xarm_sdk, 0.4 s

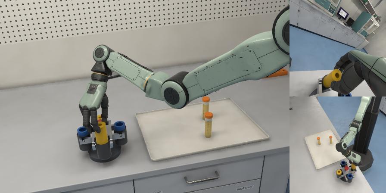R 700 119 1088, 0 0 -100, -23 97 0, 37, tips 19 27 148, 31 82 150, 8 84 150, -13 52 68. Base. Camera -63 707 1686, 59 -66 -46, -77 -63 -7
arm.set_servo_cartesian([700.0, 119.0, 1087.8, 179.9, -0.1, -166.6])
arm.set_gripper_position(272)
arm.move_thumb(19.4, 26.9, 148.5)
arm.move_index(30.9, 82.2, 149.9)
arm.move_middle(8.2, 83.5, 149.8)
arm.move_ring(-13.3, 51.7, 67.9)
base.move(0.0, 0.0, 0.0)

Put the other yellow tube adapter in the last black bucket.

arm.set_servo_cartesian([700.5, 118.1, 1042.0, 179.9, 0.0, -166.6])
arm.set_gripper_position(163)
arm.move_thumb(21.1, 46.9, 143.5)
arm.move_index(29.4, 71.3, 147.1)
arm.move_middle(7.9, 74.6, 146.8)
arm.move_ring(-13.3, 51.8, 67.9)
